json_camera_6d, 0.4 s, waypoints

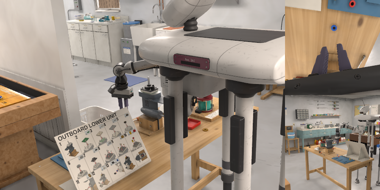R -102 77 1764, 7 94 33, -91 -8 41, 20. Base. Camera 858, -7 -94 -33
{"arm": {"position": [-0.102, 0.077, 1.764], "rotation": [-0.412, 0.332, -0.848, -0.908, -0.078, 0.411], "gripper": 0.020}, "base": [0.000, 0.000, 0.000]}

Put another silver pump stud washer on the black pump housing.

{"arm": {"position": [-0.197, 0.179, 1.704], "rotation": [-0.557, 0.315, -0.768, -0.827, -0.132, 0.546], "gripper": 0.020}, "base": [0.000, 0.000, 0.000]}
